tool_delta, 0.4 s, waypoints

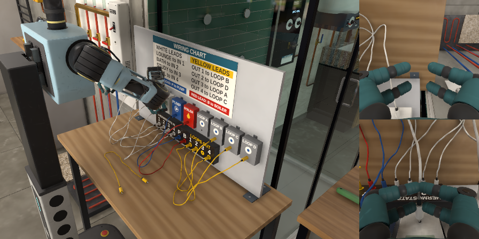R -113 705 1322, 1 100 1, -62 0 78, 0, tips 19 -5 108, 19 6 108, -19 11 107, -19 -11 107. L -398 680 1510, 4 100 2, -62 0 78, 24, tips 19 20 109, 19 -20 109, -19 -20 109, -19 20 109. Base. Camera 884, 0 49 87, 100 -1 0

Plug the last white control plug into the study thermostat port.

R488500499500500500501t500513488i500482482m500482484r500518485 L500500500500500500501t500500500i500499500m500500500r500500500 B500500500
